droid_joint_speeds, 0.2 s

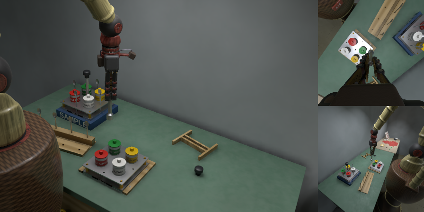R joints 1 -1 38 107 1 35 -148, 476 -7 285, 1 1 -100, 57 82 1, 11. Torso joints 387. Base. Camera -297 -838 896, 69 52 -50, 64 -77 8

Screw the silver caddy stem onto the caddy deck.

[0.47, -0.10, 0.13, 0.22, -0.04, -0.24, -0.60, 1.00, 0.000, 0.000, 0.000, 0.00]
